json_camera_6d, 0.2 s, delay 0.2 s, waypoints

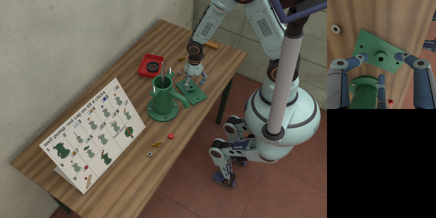R 148 -135 1480, 1 60 80, 47 70 -53, 69, tips 0 -42 147, 37 21 146, -37 21 147. Base. Camera 1897, 0 -60 -80
{"arm": {"position": [0.148, -0.135, 1.480], "rotation": [0.880, -0.386, 0.276, 0.475, 0.700, -0.534], "gripper": 0.069, "thumb": [0.000, -0.042, 0.147], "index": [0.037, 0.021, 0.146], "middle": [-0.037, 0.021, 0.147]}, "base": [0.000, 0.000, 0.000]}

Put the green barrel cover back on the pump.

{"arm": {"position": [0.148, -0.134, 1.483], "rotation": [0.880, -0.386, 0.276, 0.475, 0.702, -0.531], "gripper": 0.069, "thumb": [0.000, -0.043, 0.147], "index": [0.036, 0.021, 0.146], "middle": [-0.037, 0.021, 0.147]}, "base": [0.000, 0.000, 0.000]}
